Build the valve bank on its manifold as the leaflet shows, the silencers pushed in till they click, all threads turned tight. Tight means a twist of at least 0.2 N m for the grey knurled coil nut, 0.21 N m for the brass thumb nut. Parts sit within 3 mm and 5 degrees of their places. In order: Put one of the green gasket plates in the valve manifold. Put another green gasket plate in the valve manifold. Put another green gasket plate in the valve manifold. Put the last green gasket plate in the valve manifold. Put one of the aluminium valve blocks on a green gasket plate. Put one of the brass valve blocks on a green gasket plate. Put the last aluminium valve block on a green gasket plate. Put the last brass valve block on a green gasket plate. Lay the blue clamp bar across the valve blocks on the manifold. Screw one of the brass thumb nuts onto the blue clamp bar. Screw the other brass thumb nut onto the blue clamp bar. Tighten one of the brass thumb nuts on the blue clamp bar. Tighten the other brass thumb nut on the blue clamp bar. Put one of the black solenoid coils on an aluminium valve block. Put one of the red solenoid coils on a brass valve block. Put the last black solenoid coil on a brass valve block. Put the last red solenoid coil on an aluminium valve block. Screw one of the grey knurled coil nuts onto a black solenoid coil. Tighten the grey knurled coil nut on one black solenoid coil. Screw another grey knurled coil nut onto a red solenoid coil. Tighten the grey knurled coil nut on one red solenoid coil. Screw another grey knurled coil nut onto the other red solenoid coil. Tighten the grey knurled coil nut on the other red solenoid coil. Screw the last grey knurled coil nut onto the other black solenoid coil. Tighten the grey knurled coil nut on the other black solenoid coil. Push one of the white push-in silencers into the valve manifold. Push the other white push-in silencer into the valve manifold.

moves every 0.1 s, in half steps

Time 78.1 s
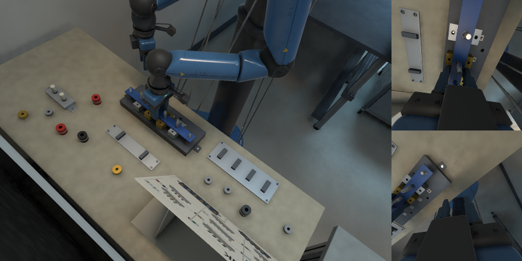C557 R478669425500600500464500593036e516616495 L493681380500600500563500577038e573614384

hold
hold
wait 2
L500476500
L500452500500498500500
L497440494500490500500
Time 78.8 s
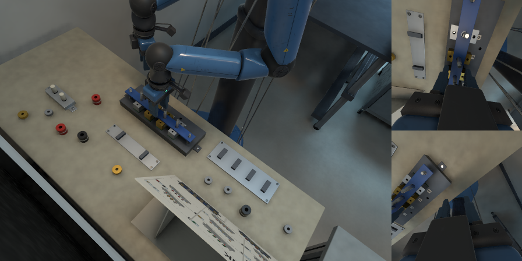C557 R478669425500600500464500593036e516616495 L493674380500600500562500578038e573613384

L491438485500480500505
L479456468500460500500
L470482453500440500500
L463504443500426500500
L459518436500418498500
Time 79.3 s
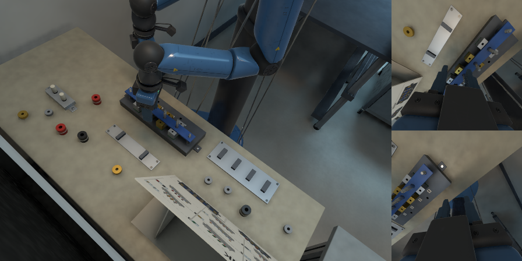C557 R478669425500600500464500593036e516616495 L486668368500600500515500599043e565615386

L458524432500416498500
L458524432498416500500
L458522434498414500500
L458522434498414500500
L458522434498414502500
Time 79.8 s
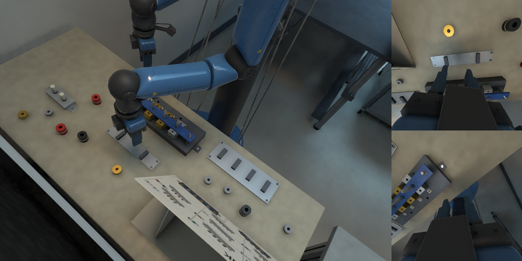C557 R478669425500600500464500593036e516616495 L476674351501600500444500583043e549617383

L458522434500414502500
L460524434500418500500
L461526438500422500500
L470536453498440500500
L481546470498460500500
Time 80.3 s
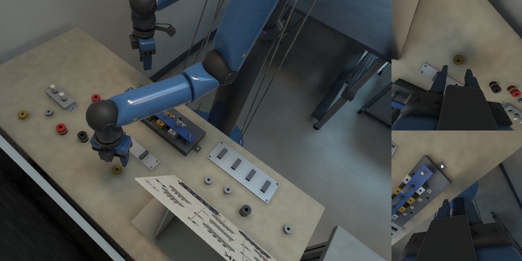C557 R478669425500600500464500593036e516616495 L465684334501600500402501521043e534615374

L491542487500480502500
L498530498
L502514500
L502504500498500500500
hold
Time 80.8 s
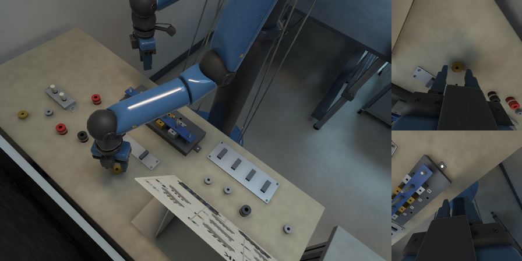C557 R478669425500600500464500593036e516616495 L464689332500600500401500515043e532615373

hold
hold
L498514498
L498526496
L498526496
L500522498
